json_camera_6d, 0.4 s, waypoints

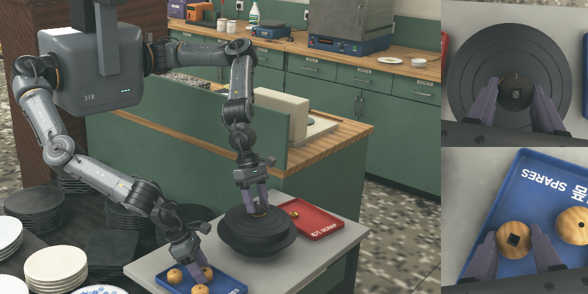R -47 351 1489, 48 84 25, -17 37 -91, 44. L 111 177 1604, 22 97 8, -79 22 -57, 44. Base. Camera 921, 1 -92 -39
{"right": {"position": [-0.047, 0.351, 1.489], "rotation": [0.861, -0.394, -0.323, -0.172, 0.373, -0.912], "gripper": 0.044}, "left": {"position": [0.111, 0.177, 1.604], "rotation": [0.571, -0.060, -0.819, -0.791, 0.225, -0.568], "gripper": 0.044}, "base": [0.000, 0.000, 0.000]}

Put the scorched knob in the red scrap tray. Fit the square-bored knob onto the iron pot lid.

{"right": {"position": [-0.045, 0.321, 1.478], "rotation": [0.861, -0.393, -0.324, -0.173, 0.373, -0.912], "gripper": 0.034}, "left": {"position": [0.111, 0.155, 1.595], "rotation": [0.570, -0.059, -0.820, -0.792, 0.227, -0.567], "gripper": 0.034}, "base": [0.000, 0.000, 0.000]}
